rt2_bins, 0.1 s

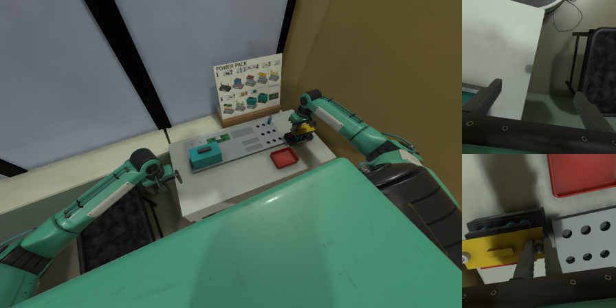R 515 -603 841, 1 0 -100, 9 100 0, 15. L 473 122 845, 0 0 -100, 0 100 0, 110. Base. Camera 119 -31 1493, 50 -23 -83, -41 -91 0

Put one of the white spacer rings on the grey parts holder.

0 128 128 132 128 128 128 255 128 128 128 128 128 128 0 128 128 128
